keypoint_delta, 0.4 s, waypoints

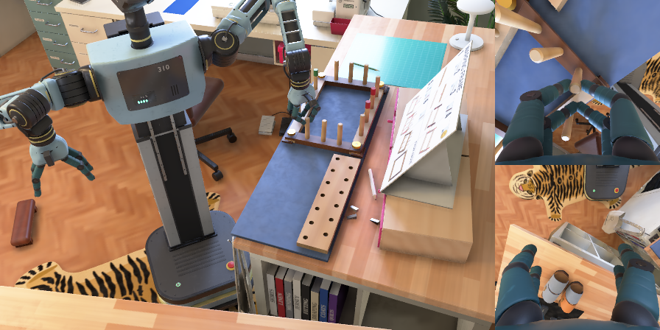R -536 832 872, 0 100 0, 94 0 34, 112, tips 19 -66 131, 19 66 131, -19 66 131, -19 -66 131. L 97 1022 1293, 7 100 2, -92 7 -38, 8, tips 18 10 129, 19 -14 130, -19 -5 127, -19 4 127. Base. Camera 2049, -6 69 73, 100 9 0

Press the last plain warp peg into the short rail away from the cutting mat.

R504500500498499499498499499t500500500i500500500m500500500r500500500 L503493499486501499508500507t500507501i500494500m500492501r500508501 B500500500
